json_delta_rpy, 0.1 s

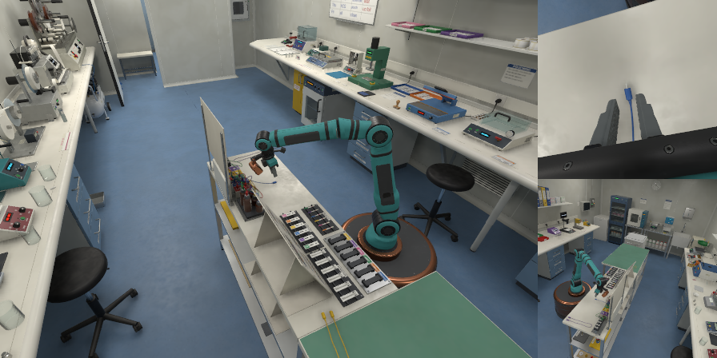R 631 -334 75, -26 -1 -97, -6 100 0, 24. Camera 1104 881 981, -28 -76 -59, -94 35 -1

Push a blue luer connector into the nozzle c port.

{"arm": {"position": {"x": -0.2, "y": -0.8, "z": -11.2}}}
